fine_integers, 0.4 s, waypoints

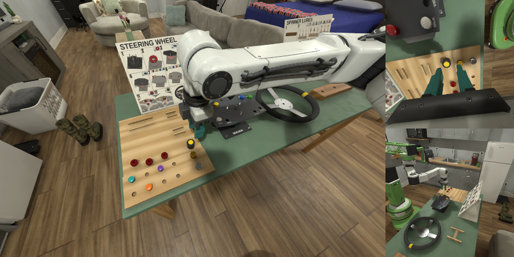R 748 55 116, 0 0 -100, -100 0 0, 34. Base. Camera 512 166 446, 58 -24 -78, -39 -92 0
74835,5549,11617,-22217,22177,-23,3435,0,0,0

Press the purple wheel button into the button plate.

71217,20371,5843,-22207,22161,33,3435,-9,-2,0
